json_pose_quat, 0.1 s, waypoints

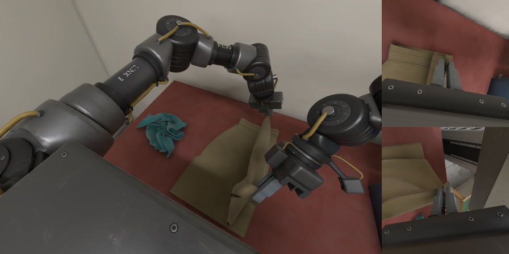R 264 -58 220, -55 26 -79, -84 -12 54, 4. L 663 -55 108, 33 -41 -85, -3 -90 43, 7. Base. Head 28 52. Camera 117 35 575, 54 29 -79, 47 -88 0
{"right": {"position": [0.264, -0.058, 0.220], "rotation": [0.100, 0.683, -0.656, -0.305], "gripper": 0.004}, "left": {"position": [0.663, -0.055, 0.108], "rotation": [0.218, 0.961, 0.022, 0.167], "gripper": 0.007}, "base": [0.000, 0.000, 0.000], "head": [0.489, 0.907]}

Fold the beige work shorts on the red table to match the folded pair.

{"right": {"position": [0.260, -0.071, 0.220], "rotation": [0.096, 0.665, -0.673, -0.309], "gripper": 0.001}, "left": {"position": [0.658, -0.087, 0.108], "rotation": [0.220, 0.961, 0.012, 0.166]}, "base": [0.000, 0.000, 0.037], "head": [0.482, 0.895]}
